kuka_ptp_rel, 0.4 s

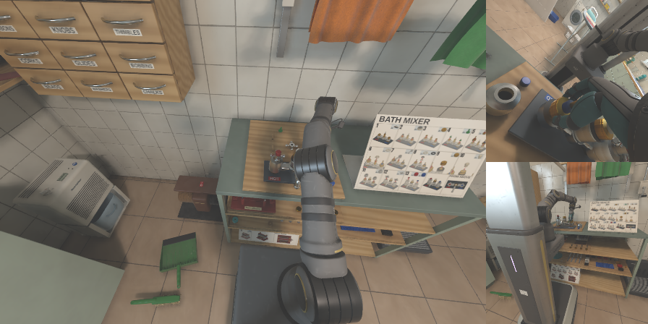R joints -9 59 -40 50 24 116 162, 488 -80 855, 0 0 -100, -100 9 0, 34, tips 12 16 104, 18 61 105, 3 62 105. Torso joints 438. Base. Camera 16 165 1405, 63 6 -77, 9 -100 0

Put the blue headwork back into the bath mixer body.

PTP_REL {A1 -2.18, A2 -1.17, A3 -0.16, A4 2.39, A5 -3.60, A6 -1.99, A7 -5.58}
GRIP(21.1)
SET_thumb({thumb_x -2.6, thumb_y -27.9, thumb_z 8.0})
SET_index({index_x 1.2, index_y 18.9, index_z 5.2})
SET_middle({middle_x -0.2, middle_y 10.8, middle_z 2.8})
